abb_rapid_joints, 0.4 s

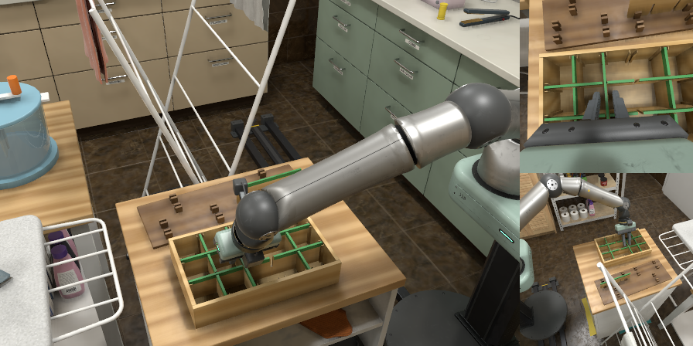R joints -27 62 -38 67 6 61 93, 695 -22 56, 0 -47 -88, -100 0 0, 22. Torso joints 526. Camera 916 617 787, -30 -73 -61, -93 38 0
MoveAbsJ [-26.6,61.9,-38.2,66.7,6.0,60.6,92.6], vmax, fine, tool0;
g_MoveTo 22.1;
Set_torso [525.7];

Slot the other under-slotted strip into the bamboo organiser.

MoveAbsJ [-27.2,52.6,-37.7,77.9,2.1,52.2,81.0], vmax, fine, tool0;
